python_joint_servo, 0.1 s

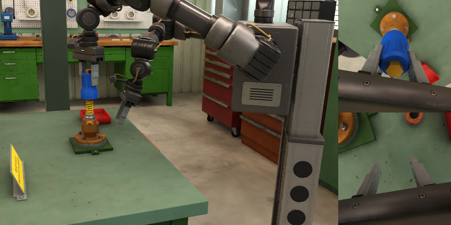R joints 99 10 -111 101 -60 -16 -26, 559 -29 61, 35 17 -92, 43 -90 0, 56. L joints 121 4 -126 68 -71 41 34, 620 128 235, 0 0 -100, 89 -46 0, 45. Torso joints 695. Base. Camera 124 1381 499, 16 -95 -27, -98 -18 3
right.servo_j([1.725, 0.168, -1.931, 1.767, -1.046, -0.275, -0.449])
right.gripper.move(0.056)
left.servo_j([2.112, 0.063, -2.204, 1.185, -1.233, 0.714, 0.587])
left.gripper.move(0.045)
torso.move(0.695)
base.move(0.000, 0.000, 0.000)

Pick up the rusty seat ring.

right.servo_j([1.724, 0.169, -1.932, 1.754, -1.041, -0.270, -0.462])
left.servo_j([2.105, 0.068, -2.199, 1.193, -1.230, 0.702, 0.593])
left.gripper.move(0.035)
